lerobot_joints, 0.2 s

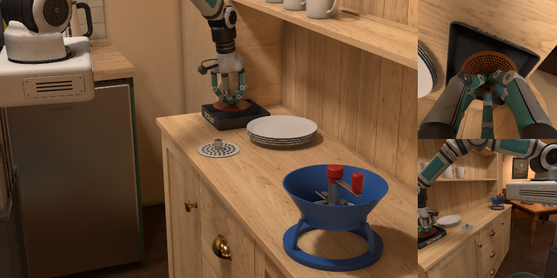R joints -43 67 63 -5 45 -18, 584 468 72, 11 1 -99, 43 90 6, 15, tips 0 -15 146, 16 -5 146, 11 14 146, -8 13 146, -13 -5 147. Torso joints 860. Base. Camera 162 -1490 666, 16 93 -34, 98 -18 -3
{"j1.pos": -43.0, "j2.pos": 66.5, "j3.pos": 63.1, "j4.pos": -5.3, "j5.pos": 45.2, "j6.pos": -17.6, "grip.pos": 10, "thumb_x.pos": 0.0, "thumb_y.pos": -14.7, "thumb_z.pos": 146.1, "index_x.pos": 15.9, "index_y.pos": -5.1, "index_z.pos": 146.0, "middle_x.pos": 10.8, "middle_y.pos": 13.7, "middle_z.pos": 146.2, "ring_x.pos": -8.2, "ring_y.pos": 12.6, "ring_z.pos": 146.4, "little_x.pos": -12.8, "little_y.pos": -5.0, "little_z.pos": 146.6, "t1.pos": 859.7, "forward.pos": 0.0, "left.pos": 0.0, "turn_left.pos": 0.0}

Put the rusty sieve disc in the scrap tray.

{"j1.pos": -42.9, "j2.pos": 66.7, "j3.pos": 63.3, "j4.pos": -5.2, "j5.pos": 44.7, "j6.pos": -17.8, "grip.pos": 1, "thumb_x.pos": 0.0, "thumb_y.pos": 0.1, "thumb_z.pos": 137.7, "index_x.pos": -4.5, "index_y.pos": 1.0, "index_z.pos": 133.3, "middle_x.pos": -3.2, "middle_y.pos": -4.6, "middle_z.pos": 132.7, "ring_x.pos": 4.5, "ring_y.pos": -6.7, "ring_z.pos": 132.1, "little_x.pos": 8.4, "little_y.pos": 3.8, "little_z.pos": 132.3, "t1.pos": 859.6, "forward.pos": 0.0, "left.pos": -0.1, "turn_left.pos": 0.0}
